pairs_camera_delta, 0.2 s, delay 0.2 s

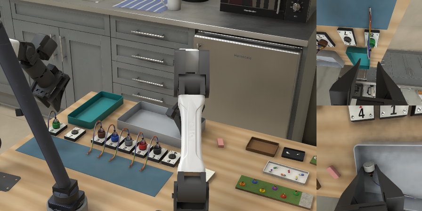R 93 93 1435, 10 91 40, -94 -4 33, 32. L -342 5 1433, 29 52 81, -81 -31 49, 42. Camera 778, 1 -88 -47

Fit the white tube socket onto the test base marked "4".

R: rotation rx=+0.0 ry=-0.1 rz=-0.1 grip=+1 | L: position x=-4 y=-24 z=-21 rotation rx=-0.2 ry=+0.0 rz=+0.1
